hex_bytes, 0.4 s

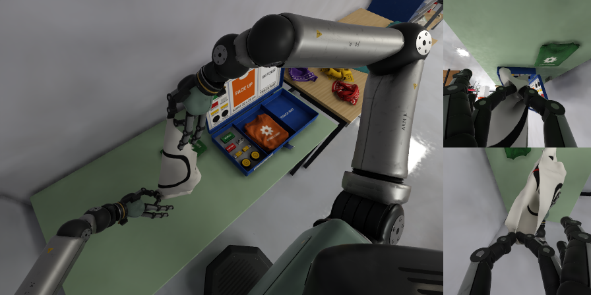R -116 414 343, -61 79 2, 51 41 -75, 0, tips 0 -9 145, 23 78 145, 0 3 148, -23 77 145. L -243 797 252, 51 67 53, -68 -7 73, 0, tips 0 10 145, 23 -80 144, 0 -8 146, -23 -80 144. Base. Camera 1053, 2 85 52, 100 -3 0

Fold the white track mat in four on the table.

800800800800800800FFF8008008008008008008008008008008008007FC7FD830800800800AE78008F481280072C76E8006EE81E800735779800800800
